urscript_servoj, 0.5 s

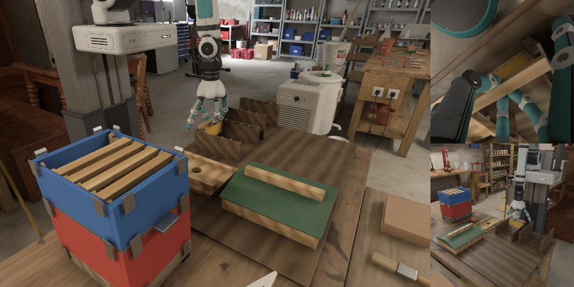R joints -9 41 133 -6 4 21, 407 55 98, 3 0 -100, 99 -11 3, 18, tips 0 -17 146, 97 -32 141, 10 14 146, -9 14 146, -97 -31 141. Torso joints 863. Base. Camera 814 -729 467, -40 79 -47, 89 45 1
servoj([-0.1598, 0.7225, 2.3213, -0.0977, 0.0637, 0.3628])
rq_move(226)
set_thumb([0.000, -0.017, 0.146])
set_index([0.097, -0.032, 0.141])
set_middle([0.010, 0.014, 0.146])
set_ring([-0.009, 0.014, 0.146])
set_little([-0.097, -0.031, 0.141])
set_torso([0.863])
set_base([0.000, 0.000, 0.0000])

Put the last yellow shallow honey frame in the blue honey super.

servoj([-0.1182, 0.4495, 2.4063, -0.0170, 0.2519, 0.2402])
rq_move(250)
set_thumb([0.000, -0.007, 0.141])
set_index([0.091, -0.030, 0.144])
set_middle([0.008, 0.006, 0.142])
set_ring([-0.007, 0.005, 0.142])
set_little([-0.089, -0.029, 0.145])
